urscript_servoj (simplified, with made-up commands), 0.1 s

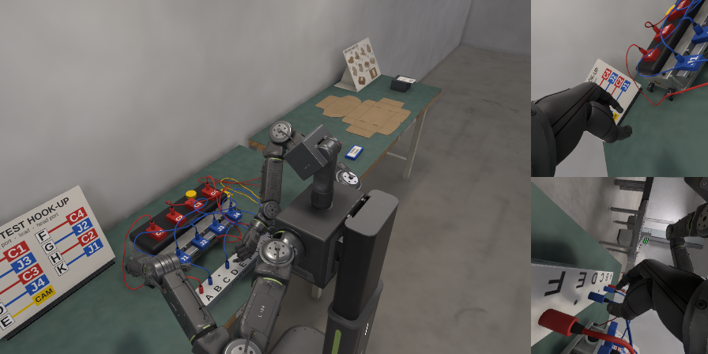R joints 111 13 -134 136 145 31 -116, 307 111 96, 57 59 -58, -69 72 5, 15, tips 12 20 104, 13 59 105, 6 36 60, -8 34 52, -18 33 47. L joints 99 116 -81 131 88 -53 -1, 380 430 235, 30 12 -95, -92 29 -25, 15, tips 12 -20 104, 13 -58 105, 5 -36 62, -8 -34 56, -18 -33 50. Torso joints 653. Base. Camera -352 850 1137, 48 -66 -58, -81 -59 1
right: servoj([1.9296, 0.2282, -2.3374, 2.3698, 2.5371, 0.5454, -2.0232])
right: rq_move(207)
right: set_thumb([0.012, 0.020, 0.104])
right: set_index([0.013, 0.059, 0.105])
right: set_middle([0.006, 0.036, 0.060])
right: set_ring([-0.008, 0.034, 0.052])
right: set_little([-0.018, 0.033, 0.047])
left: servoj([1.7242, 2.0200, -1.4150, 2.2928, 1.5329, -0.9297, -0.0253])
left: rq_move(208)
left: set_thumb([0.012, -0.020, 0.104])
left: set_index([0.013, -0.058, 0.105])
left: set_middle([0.005, -0.036, 0.062])
left: set_ring([-0.008, -0.034, 0.056])
left: set_little([-0.018, -0.033, 0.050])
set_torso([0.653])
set_base([0.000, 0.000, 0.0000])

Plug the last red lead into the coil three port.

right: servoj([1.8537, 0.4105, -2.1732, 2.3342, 2.4734, 0.3840, -1.8951])
right: set_thumb([0.012, 0.020, 0.105])
right: set_middle([0.006, 0.036, 0.062])
right: set_ring([-0.008, 0.034, 0.054])
right: set_little([-0.018, 0.033, 0.049])
left: servoj([1.7236, 2.0192, -1.4156, 2.2930, 1.5312, -0.9291, -0.0239])
left: set_ring([-0.008, -0.034, 0.055])
left: set_little([-0.017, -0.033, 0.049])
set_base([0.000, 0.000, -0.0002])
